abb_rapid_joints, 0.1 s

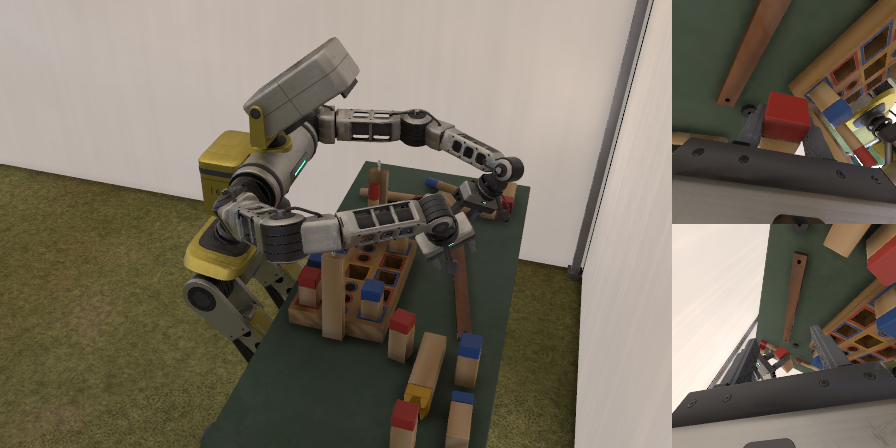R joints 122 46 -116 86 -46 64 85, 524 -161 255, 17 54 -83, -78 -44 -44, 70. L joints 91 16 -95 47 -68 116 -22, 484 153 133, -55 0 -84, -70 -54 46, 45. Torso joints 279. Base. Camera 641 -1367 1162, -25 78 -57, 95 30 0
T_ROB_R: MoveAbsJ [121.6,45.6,-115.5,85.6,-46.0,63.5,85.0], vmax, fine, tool0;
T_ROB_R: g_MoveTo 69.6;
T_ROB_L: MoveAbsJ [91.5,15.9,-95.0,47.1,-67.5,115.8,-22.3], vmax, fine, tool0;
T_ROB_L: g_MoveTo 44.6;
Set_torso [278.9];
Set_base [0.0,0.0,0.0];

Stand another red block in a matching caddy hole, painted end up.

T_ROB_R: MoveAbsJ [122.5,52.2,-117.4,87.9,-53.3,66.0,72.4], vmax, fine, tool0;
T_ROB_L: MoveAbsJ [99.3,10.7,-109.8,49.2,-45.8,115.4,-38.1], vmax, fine, tool0;
T_ROB_L: g_MoveTo 31.6;
